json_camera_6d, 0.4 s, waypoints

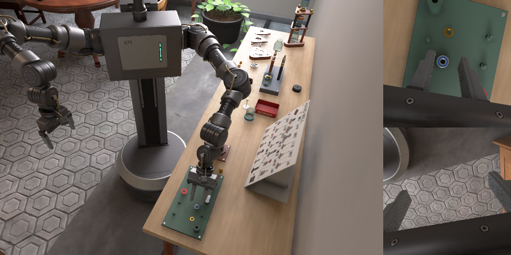R -523 34 1081, -3 71 70, -41 63 -66, 110. L 23 293 1089, -21 94 28, -93 -28 23, 34. Base. Camera 1764, 3 -71 -70
{"right": {"position": [-0.523, 0.034, 1.081], "rotation": [0.911, 0.309, -0.272, -0.410, 0.632, -0.658], "gripper": 0.110}, "left": {"position": [0.023, 0.293, 1.089], "rotation": [-0.293, 0.215, -0.931, -0.933, -0.276, 0.230], "gripper": 0.034}, "base": [0.000, 0.000, 0.000]}

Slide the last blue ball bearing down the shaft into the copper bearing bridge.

{"right": {"position": [-0.523, 0.034, 1.081], "rotation": [0.911, 0.309, -0.272, -0.410, 0.632, -0.658], "gripper": 0.110}, "left": {"position": [0.022, 0.329, 1.118], "rotation": [-0.292, 0.207, -0.934, -0.934, -0.273, 0.231], "gripper": 0.034}, "base": [0.000, 0.000, 0.000]}
